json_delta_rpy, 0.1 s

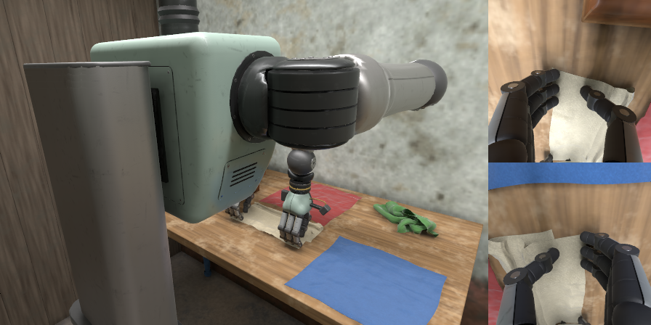R 400 -28 22, -1 1 -100, -100 0 1, 30, tips 0 -24 145, 23 23 146, 0 23 147, -23 23 147. L 409 204 23, -1 1 -100, 100 1 -1, 29, tips 0 25 145, 23 -23 146, 0 -23 146, -23 -23 147. Base. Camera -287 -435 520, 71 63 -32, 66 -75 -2

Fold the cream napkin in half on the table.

{"right": {"position": {"x": -0.5, "y": 0.0, "z": -2.7}}, "left": {"position": {"x": -0.9, "y": -0.6, "z": -2.3}, "rotation": {"roll": 0.0, "pitch": 0.7, "yaw": 0.0}}}
